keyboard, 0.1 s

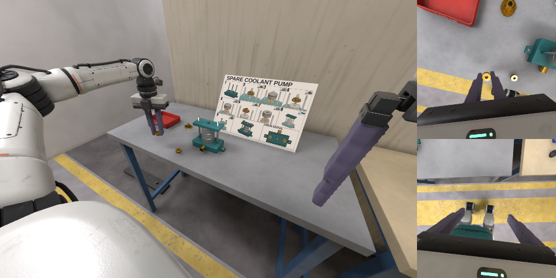R 204 164 66, 0 100 0, 78 0 -63, 128. L -228 332 533, 0 100 0, 100 0 -10, 24. Base. Camera 407, 0 57 82, 100 0 0

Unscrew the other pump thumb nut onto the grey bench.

L> a1 f16 e8 x10
